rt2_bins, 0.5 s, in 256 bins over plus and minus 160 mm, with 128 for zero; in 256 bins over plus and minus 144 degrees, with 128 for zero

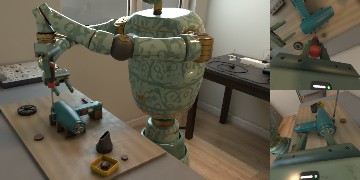R 473 -155 119, -2 91 -42, 100 2 1, 56. L 569 -52 249, 0 1 -100, 70 72 1, 29. Base. Camera 913 911 586, -57 -73 -37, -80 60 4

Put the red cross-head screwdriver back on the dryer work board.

0 128 128 128 128 128 128 134 111 121 152 128 128 138 252 128 128 128
